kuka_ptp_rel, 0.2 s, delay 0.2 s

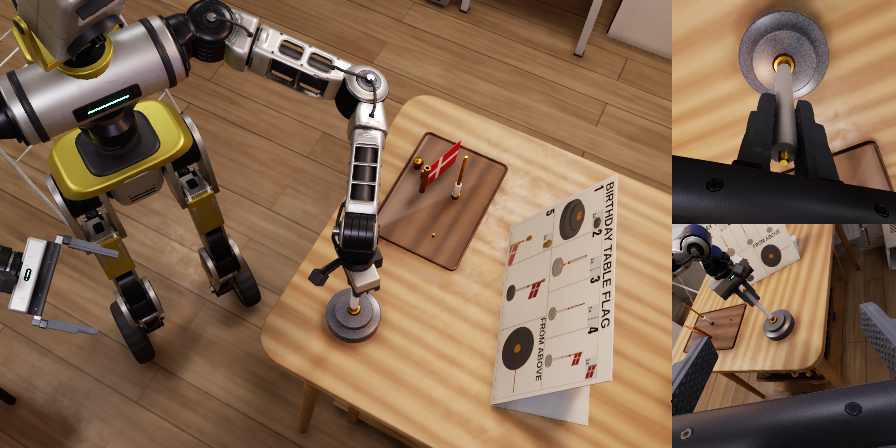R joints 29 74 -16 136 -87 43 15, 400 -147 408, 52 75 -40, 70 -65 -30, 110. L joints 67 45 -73 84 -106 89 -63, 500 263 164, 0 0 -100, -98 18 0, 15. Torso joints 462. Camera 982 -79 1434, -42 26 -87, 51 86 1

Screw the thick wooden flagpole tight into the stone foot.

L: PTP_REL {A1 0.95, A2 0.25, A3 -1.50, A4 0.10, A5 0.79, A6 -0.77, A7 -25.06}
L: GRIP(9.7)
